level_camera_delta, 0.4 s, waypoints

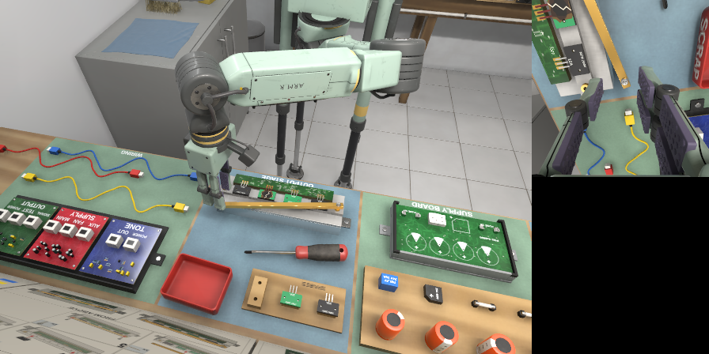R -96 525 423, 0 100 0, -40 0 -92, 37. Camera 622, -1 75 66, 100 1 0

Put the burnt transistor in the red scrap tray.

R539497511500567500507
